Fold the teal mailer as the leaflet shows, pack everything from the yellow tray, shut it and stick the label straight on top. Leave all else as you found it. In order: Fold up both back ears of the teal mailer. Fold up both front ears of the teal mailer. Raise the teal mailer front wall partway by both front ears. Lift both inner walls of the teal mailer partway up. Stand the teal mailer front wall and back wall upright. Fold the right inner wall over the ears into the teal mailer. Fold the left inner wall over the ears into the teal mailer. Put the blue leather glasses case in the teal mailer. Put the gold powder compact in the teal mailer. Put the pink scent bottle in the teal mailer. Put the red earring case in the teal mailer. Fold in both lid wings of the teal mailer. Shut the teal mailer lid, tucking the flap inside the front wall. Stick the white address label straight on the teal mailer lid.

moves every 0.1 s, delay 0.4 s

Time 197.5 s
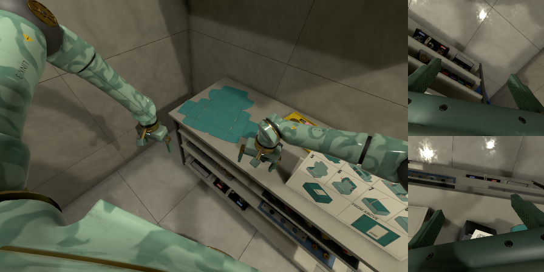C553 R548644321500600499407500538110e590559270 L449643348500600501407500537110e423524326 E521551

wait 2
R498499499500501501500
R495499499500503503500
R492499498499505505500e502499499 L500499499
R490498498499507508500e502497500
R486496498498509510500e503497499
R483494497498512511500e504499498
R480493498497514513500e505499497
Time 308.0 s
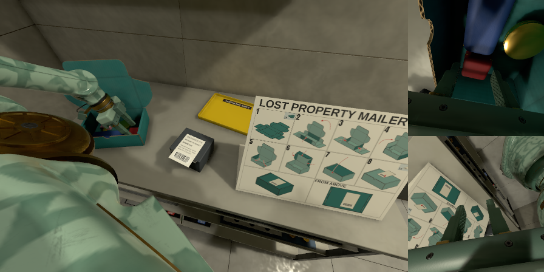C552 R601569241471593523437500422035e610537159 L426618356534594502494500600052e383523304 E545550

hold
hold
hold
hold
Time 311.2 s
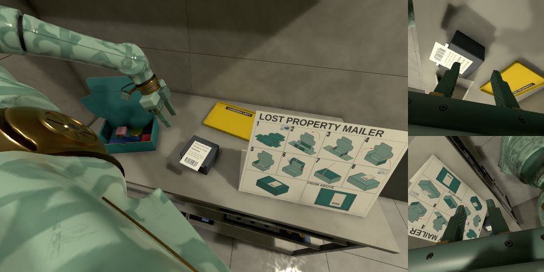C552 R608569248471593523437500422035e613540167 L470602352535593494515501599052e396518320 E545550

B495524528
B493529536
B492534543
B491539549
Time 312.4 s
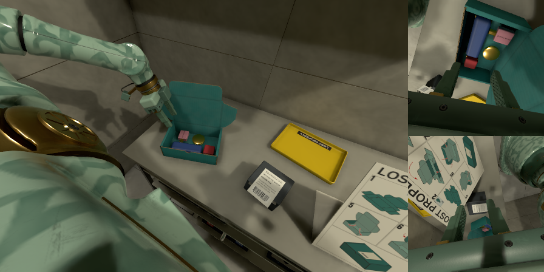C551 R607569248471593523437500422035e614540162 L470601352535593494515501599052e401518320 E545550

B489546557
B490542553
B491538547
B492533541
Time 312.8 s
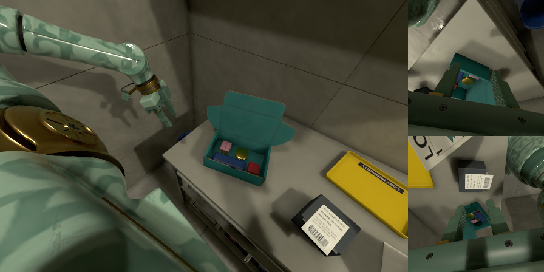C552 R607569247471593523437500422035e614540162 L470602351535593494515501599052e401518320 E545550

B493528534
B495521526
B497515518
B499508509
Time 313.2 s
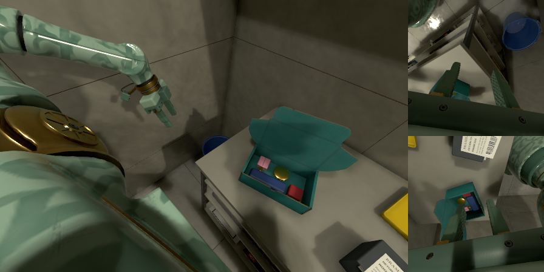C552 R607569248471593523437500422035e614540163 L470602352535593494515501599052e399518320 E545550

hold
hold
hold
hold
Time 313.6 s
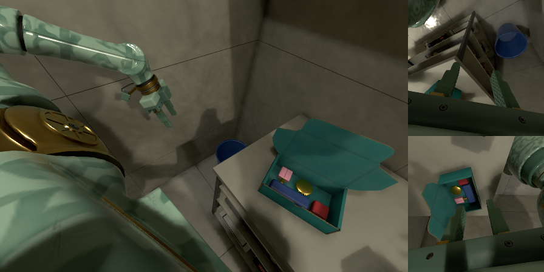C552 R608569248471593523437500422035e613540166 L470602352535593494515501599052e397518320 E545550

hold
E493500
E472500
E440500
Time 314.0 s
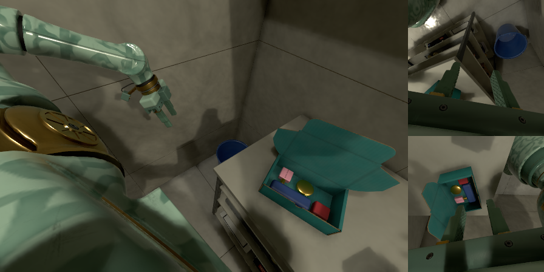C552 R607569248471593523437500422035e612540167 L470602352535593494515501599052e396518320 E545550

E407501
E379501
E362501
E358500
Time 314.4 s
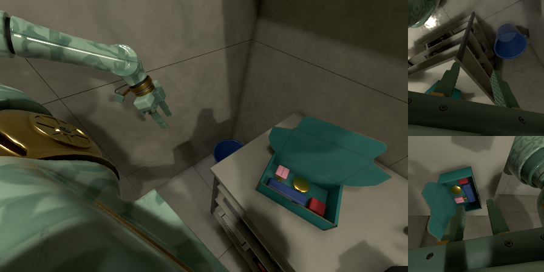C552 R606569254469593521442500419035e616540174 L462602350535593496509501600052e391518314 E541550

E366500
E387500
E419500
hold
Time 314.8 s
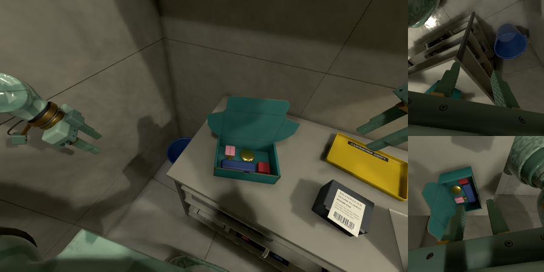C552 R579569305463593504489500401035e627540240 L407601318533593514459501591052e362518251 E512550

hold
hold
hold
hold
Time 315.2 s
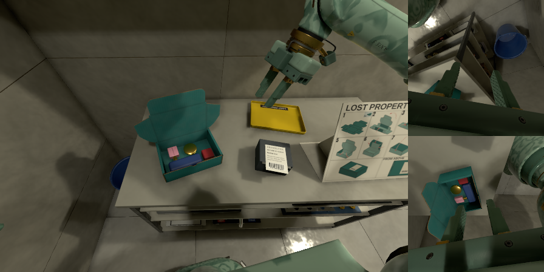C552 R535569334465593487535500406035e607540297 L376601268523593527423501563052e366518189 E486550

hold
hold
R495515516497499503500 L514498519500502500483
R489530532494497505500 L528496539499504500500
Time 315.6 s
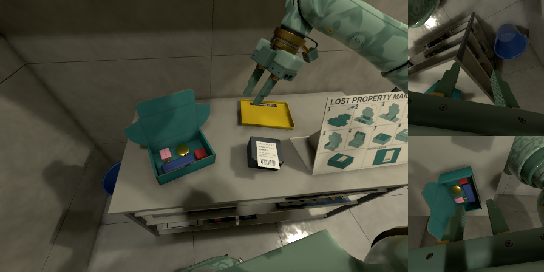C552 R531569335466593485539500408035e604540302 L374602263522593528420501560052e367518183 E483550

R486538540492497507500 L533497550499505500500
R486537540493498509500 L531497548499504500500
R487535539494500512500 L531496546499504500500e497585549
R487535539496502514500 L531495547499505500500e506568560
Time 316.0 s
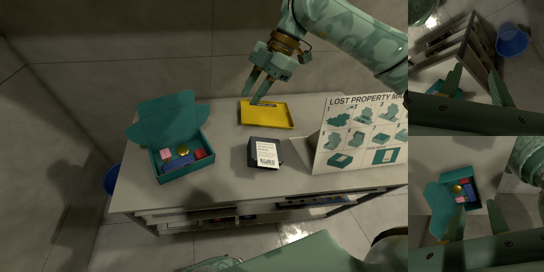C552 R530573340463591482540498408035e603542304 L378601269523593527421501562035e366520186 E483550

R484536539497503515500 L534494548499507500500
R479534535499504515500 L535494547499507500500
R471525523500503509500 L535492545500508501500
R468516513 L535490543500510500500
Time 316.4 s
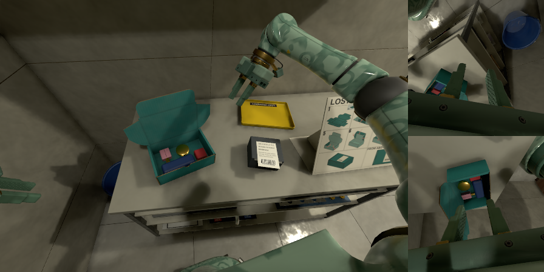C552 R525587355453584472543494410035e590551310 L391600286525594524425503566035e361552202 E483550

R478507506501501501500 L536488542501513499500
R492502502 L538488541503516499500
L539489541504518499500
L536494541505518498500e534504544
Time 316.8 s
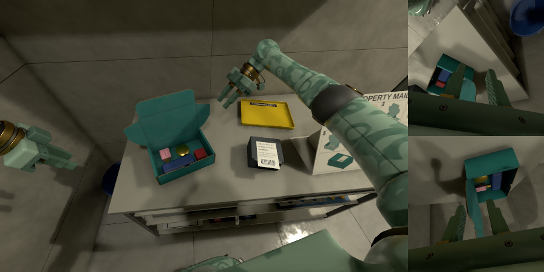C552 R514601369437572472540499408035e572559315 L408596309527594519434504575035e368566230 E483550

L528502538504512499500e534506536
L520508532
L510507519
hold
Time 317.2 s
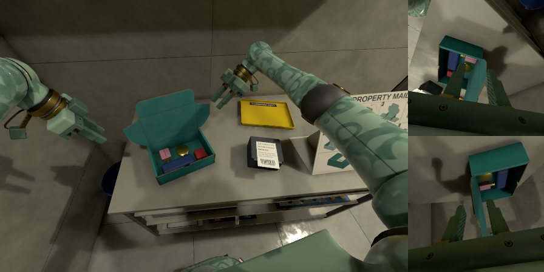C552 R511602370436572473539500408035e566559316 L424592327533593515454502589035e380567253 E483550

L499501500501500499500
hold
hold
R493506498 L503513502500499500500
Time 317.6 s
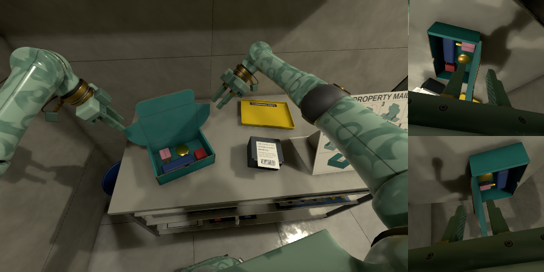C552 R511603370436572473539500408035e566559316 L432594338534593514461500592035e392568265 E483550

R487513495 L506525504
R484516495 L507528504
R485514495500499500500 L506522504500500500465
R488512495 L504512502
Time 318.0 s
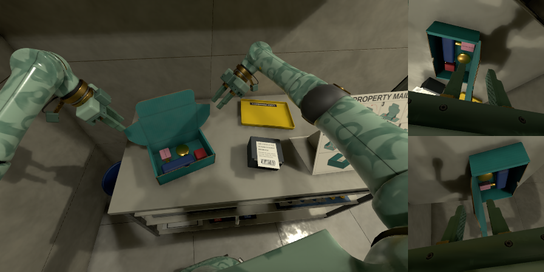C552 R510603370436572473539500408035e566559316 L432594338535593515461500592035e392568265 E483550

R490510496500500500465
R495505498
hold
hold
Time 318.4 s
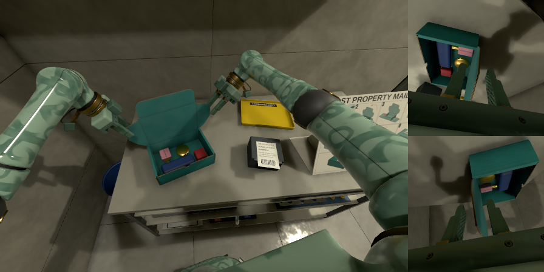C552 R504609368436572472540500408035e562562316 L435605340535593514460501592017e396573265 E483550

L500500499500498500500
L501500496501492500500
R500499499501501500500 L503500493502484501500
R502499497501508500500 L506500491502474501500
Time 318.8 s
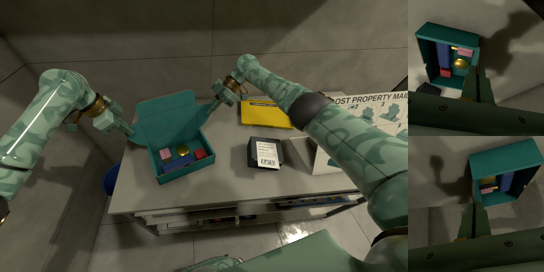C552 R502611368436572472540500408002e561563315 L435606340535593515460501592002e396574265 E483550

R503499493501516500500 L508500490502467500500e493511485
R504500489501524501500e559513481 L510500490502463500500e497510489
R504500486501531501500 L511500491502462500500e500508494
R503500484501536501500 L512500493502461499500e505505501
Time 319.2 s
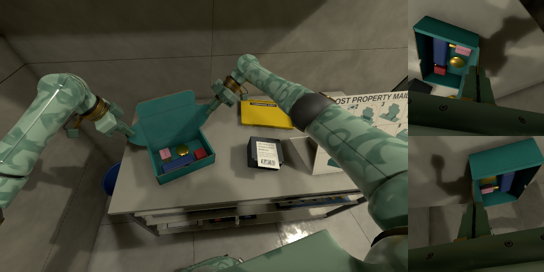C552 R502611368435572474538501407002e562564315 L435606338531593522445498583002e394576262 E483550

R501501483501538501500 L512500495502461499500e510503507
R498501483500536502500 L511500497502463499500e514502510
R495501483499534502500e511514485 L510501497503466499500
R492501485499534503500e495535483 L510501498504469499500
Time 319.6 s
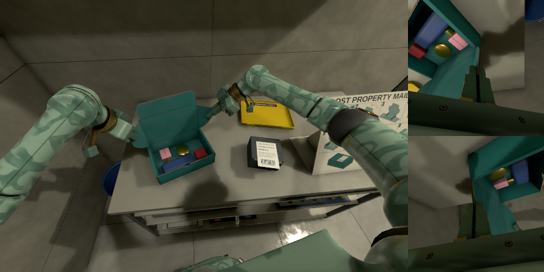C552 R503612363430571503499503400002e584569307 L440606334514591538409496542002e392580257 E483550

R491502487501535504500e483544483 L511502498506471500500
R491502488502535505500 L511504497510474500500
R491502489503532505500 L511507493515479502500
R493503490504527507500 L510509490517486505500
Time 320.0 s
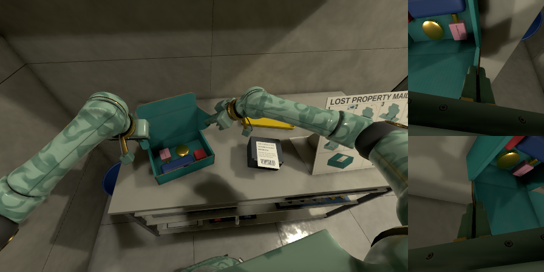C552 R502612356440569540447503415002e597571299 L444606333493590544401497489003e398581261 E483550

R496506490508521509500 L509512488518493506500
R499509490512515510500 L507514488517499507500
R502511490514507509500 L505516488515503508500
R503511491515501508500e512507480 L503516489514504509500e492504490
